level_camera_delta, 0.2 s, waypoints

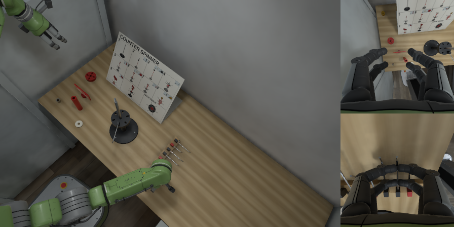R 25 1095 165, -4 100 3, -65 0 -76, 0, tips 18 -7 130, 18 8 131, -18 8 131, -18 -7 131. L -392 702 640, 25 94 23, 67 0 -74, 44, tips 18 30 147, 18 -30 146, -18 -30 146, -18 30 146. Base. Camera 1938, 7 90 43, 100 -8 0

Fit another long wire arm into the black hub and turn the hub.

R500498501500500500501t500510492i500482487m500483487r500518487 L500500500500500500501t500500499i500500500m500500500r500500500 B500500500
